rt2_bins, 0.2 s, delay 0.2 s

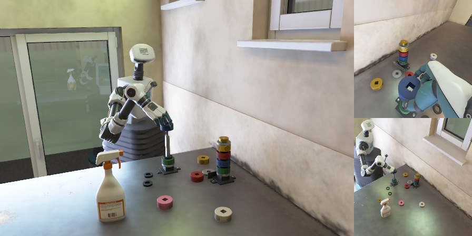R 563 -365 243, 12 45 -88, 97 -24 0, 39, tips 15 8 125, 15 80 125, 7 45 63, -10 43 56, -22 42 51. Base. Camera 1416 -1449 665, -57 78 -27, 81 58 -3

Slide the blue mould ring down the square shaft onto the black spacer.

0 128 128 118 128 128 128 190 128 128 128 128 128 128 128 128 128 128 128 128 128 128 128 128 128 128
